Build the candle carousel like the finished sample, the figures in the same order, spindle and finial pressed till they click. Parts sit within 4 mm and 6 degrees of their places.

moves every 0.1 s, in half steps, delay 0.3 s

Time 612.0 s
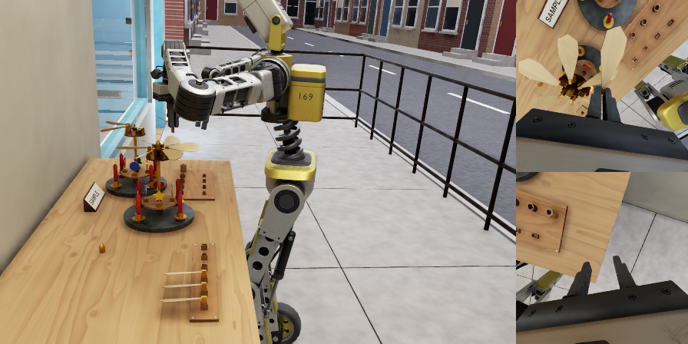C519 R446618720484598488441500581040e513551768 L440586591499600503584499555005e466552522

L414502597502528501500
L414502597504528501500
L415504596503528503500
L418510591501526503500
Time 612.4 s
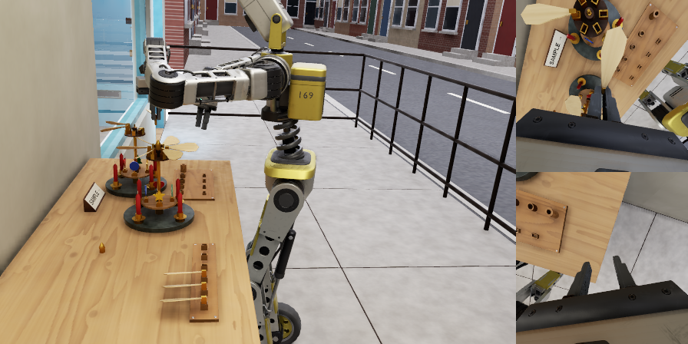C519 R446618720484598488441500581040e512550768 L422586613499600504593500537005e446550542

L428520581501526503500
L453534550503518503500
L482544515501510503500
L497532497
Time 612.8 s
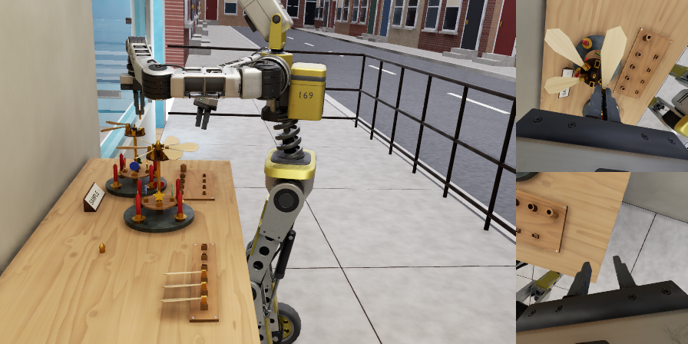C519 R446618720484598488441500581040e512550768 L404588633500600504598499518005e436549565

hold
hold
hold
L500500500
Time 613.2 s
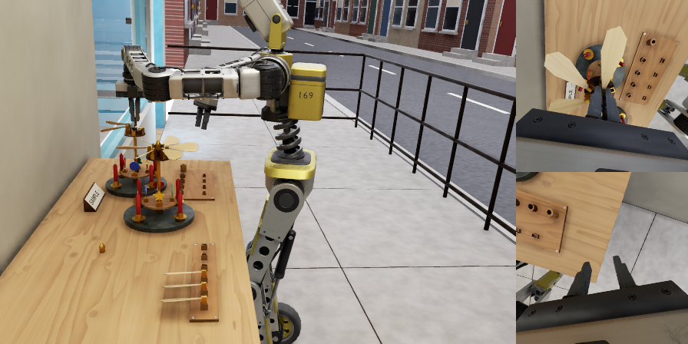C519 R446618719483598488441500581040e512550768 L400594637499600505599500511005e434552572

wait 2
L500502500500498500500
L497506501502494501500
L497510501502494501500
L498510499
L500510500
L500510500
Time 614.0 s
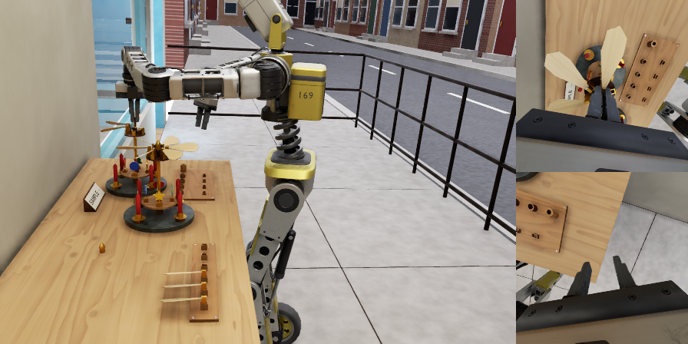C519 R446618720484598488441500581040e512550768 L400595638499600506599500514005e434552572

L500512500
L500512500
L500510500
L500510500
